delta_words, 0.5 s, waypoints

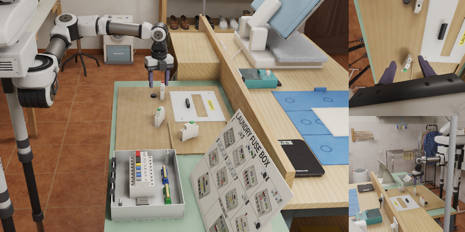R -37 722 1519, 1 100 0, 93 0 38, 58. Base. Camera 881, 2 50 87, 100 -4 0

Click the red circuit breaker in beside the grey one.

R right 8 up 1 away 129 ccw 47 B500500500
